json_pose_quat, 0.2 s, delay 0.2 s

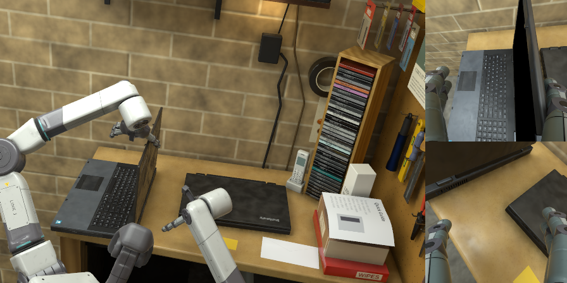R 621 257 94, 14 71 -69, 96 9 28, 126, tips 0 -75 146, 12 74 147, -12 74 147. L 581 485 275, 39 56 -73, 69 -71 -17, 126, tips 0 77 144, 12 -74 147, -12 -74 147. Camera -222 -662 1073, 62 61 -49, 74 -66 12
{"right": {"position": [0.621, 0.257, 0.094], "rotation": [0.185, -0.582, -0.713, -0.345], "gripper": 0.126, "thumb": [0.000, -0.075, 0.146], "index": [0.012, 0.074, 0.147], "middle": [-0.012, 0.074, 0.147]}, "left": {"position": [0.581, 0.485, 0.275], "rotation": [0.208, -0.873, -0.321, -0.302], "gripper": 0.126, "thumb": [0.000, 0.077, 0.144], "index": [0.012, -0.074, 0.147], "middle": [-0.012, -0.074, 0.147]}}

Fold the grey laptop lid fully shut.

{"right": {"position": [0.623, 0.275, 0.087], "rotation": [0.185, -0.582, -0.713, -0.344]}, "left": {"position": [0.515, 0.554, 0.265], "rotation": [0.195, -0.872, -0.345, -0.288], "thumb": [0.000, 0.073, 0.146]}}
